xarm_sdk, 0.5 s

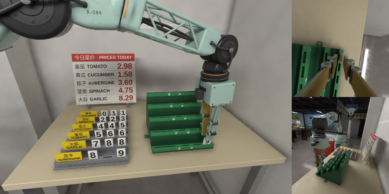R 1103 231 74, 11 0 -99, 0 -100 0, 22. Base. Camera 783 -219 456, 11 90 -41, 99 -12 1
arm.set_servo_cartesian([1102.8, 230.6, 73.7, 179.9, -6.1, 0.1])
arm.set_gripper_position(106)
base.move(0.0, 0.0, 0.0)

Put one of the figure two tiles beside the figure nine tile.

arm.set_servo_cartesian([1010.5, 254.4, 119.9, 179.5, -5.8, 0.1])
base.move(0.1, 0.0, 0.0)
